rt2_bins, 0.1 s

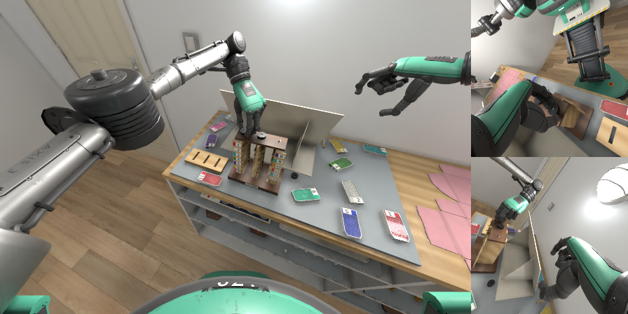R 470 -339 340, 28 22 -94, 72 60 35, 41, tips 15 9 117, 15 86 118, 6 44 75, -10 40 66, -22 39 59. L 506 -31 229, 0 1 -100, 84 54 1, 22, tips 17 -28 125, 24 -67 126, 6 -62 125, -10 -43 56, -22 -41 51. Base. Head 0 45. Camera 101 0 539, 67 0 -74, 0 -100 0

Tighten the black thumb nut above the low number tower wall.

0 128 128 128 128 128 128 145 128 128 128 128 128 128 128 128 128 128 128 128 128 128 128 128 128 128 128 128 128 185 128 130 128 128 128 128 128 128 128 128 128 128 128 128 128 128 128 128 128 128
